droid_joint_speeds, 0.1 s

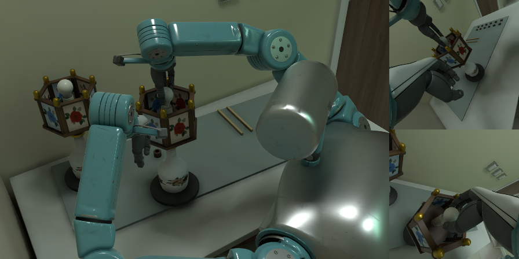R joints 161 -10 -120 50 118 -115 108, 561 -52 350, -1 2 -100, 38 -93 -2, 38, tips 16 20 125, 24 73 126, 7 74 125. L joints 121 42 -54 101 106 -94 8, 499 140 312, 0 0 -100, -50 87 0, 24, tips 15 -27 124, 24 -66 125, 6 -66 125. Torso joints 115. Base. Camera 2 682 927, 43 -67 -60, -86 -51 -5

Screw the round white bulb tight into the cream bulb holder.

[-0.17, 0.59, 0.94, 0.78, -0.84, 0.19, -0.35, 0.56, 0.000, -0.015, 0.000, 0.001, 0.012, 0.001, 0.000, 0.020, 0.002, 0.02, -0.02, 0.00, -0.02, 0.00, -0.01, 0.00, 0.75, 0.000, 0.000, 0.000, 0.000, 0.000, 0.000, 0.000, 0.000, 0.000, -0.007, 0.000, 0.000, 0.00]
